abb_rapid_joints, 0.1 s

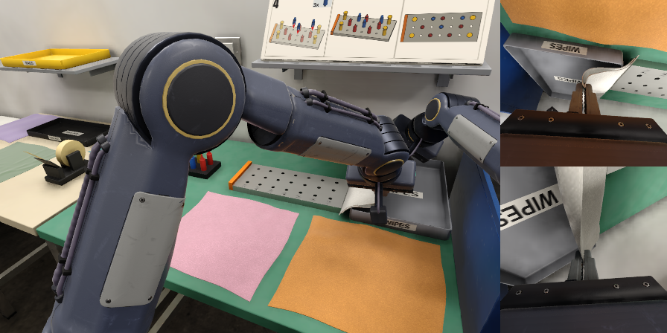R joints 1 65 38 38 -40 48 27, 785 -49 72, 57 41 -71, 0 87 50, 2. L joints -47 44 -20 85 -40 31 62, 602 -45 73, 65 -6 -75, -1 100 -9, 3. Torso joints 391. Base. Camera 12 -51 451, 77 40 -49, 43 -90 -7
T_ROB_R: MoveAbsJ [1.3,64.7,38.0,38.3,-40.0,48.1,26.6], vmax, fine, tool0;
T_ROB_R: g_MoveTo 2.4;
T_ROB_L: MoveAbsJ [-47.5,43.9,-20.1,84.7,-39.9,31.3,61.6], vmax, fine, tool0;
T_ROB_L: g_MoveTo 3.2;
Set_torso [391.0];
Set_base [0.0,0.0,0.0];

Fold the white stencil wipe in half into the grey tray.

T_ROB_R: MoveAbsJ [0.5,65.4,36.6,36.6,-41.1,49.1,26.3], vmax, fine, tool0;
T_ROB_R: g_MoveTo 0.0;
T_ROB_L: MoveAbsJ [-46.2,45.0,-19.1,83.7,-39.1,30.1,61.1], vmax, fine, tool0;
T_ROB_L: g_MoveTo 0.3;
Set_base [0.0,-0.2,0.0];
